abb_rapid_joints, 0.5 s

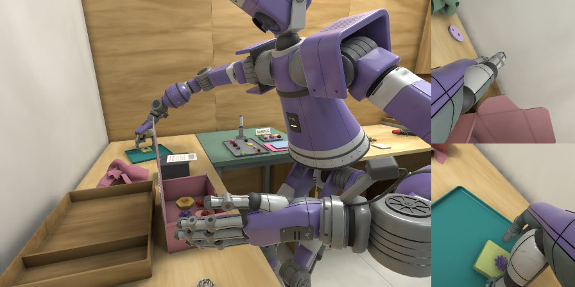R joints 97 77 -104 56 141 -35 -59, 475 -596 35, 0 0 -100, 99 15 0, 42, tips 15 7 125, 15 86 125, 6 44 74, -10 40 66. L joints 3 56 16 104 145 -45 21, 442 289 218, 14 -97 18, -95 -7 32, 30, tips 55 -104 75, 27 -143 97, 4 -154 102, -18 -145 97. Torso joints 432. Base. Camera 592 578 387, -38 -87 -30, -91 41 -4
T_ROB_R: MoveAbsJ [97.5,77.4,-103.7,55.5,141.3,-35.5,-58.7], vmax, fine, tool0;
T_ROB_R: g_MoveTo 42.2;
T_ROB_R: Set_thumb [14.9,7.5,124.6];
T_ROB_R: Set_index [15.2,85.7,125.3];
T_ROB_R: Set_middle [6.5,43.6,74.2];
T_ROB_R: Set_ring [-10.0,40.1,66.4];
T_ROB_L: MoveAbsJ [2.7,55.8,16.3,103.6,145.5,-44.9,20.9], vmax, fine, tool0;
T_ROB_L: g_MoveTo 30.0;
T_ROB_L: Set_thumb [55.5,-103.5,74.5];
T_ROB_L: Set_index [26.5,-143.4,97.0];
T_ROB_L: Set_middle [4.1,-153.6,101.9];
T_ROB_L: Set_ring [-17.6,-144.7,97.1];
Set_torso [431.8];
Set_base [0.0,0.0,0.0];

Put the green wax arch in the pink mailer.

T_ROB_R: MoveAbsJ [92.9,75.2,-101.8,52.1,146.1,-35.0,-63.4], vmax, fine, tool0;
T_ROB_R: g_MoveTo 40.3;
T_ROB_R: Set_thumb [15.0,9.1,124.6];
T_ROB_R: Set_index [14.5,82.5,125.3];
T_ROB_R: Set_middle [6.5,43.6,74.3];
T_ROB_R: Set_ring [-10.0,40.1,66.6];
T_ROB_L: MoveAbsJ [2.8,55.9,16.2,103.6,145.5,-44.8,21.0], vmax, fine, tool0;
T_ROB_L: g_MoveTo 30.3;
T_ROB_L: Set_index [26.7,-143.9,96.4];
T_ROB_L: Set_middle [4.4,-153.4,102.0];
T_ROB_L: Set_ring [-17.5,-144.7,97.5];
